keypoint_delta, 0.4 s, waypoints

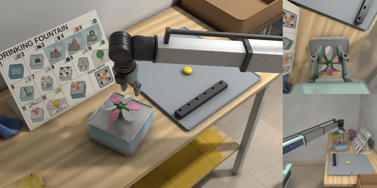R -32 942 922, 12 97 20, 88 -1 -47, 39. Base. Camera 1109, 0 72 69, 100 0 0

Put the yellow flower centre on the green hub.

R613540632480505474494503477 B500500500
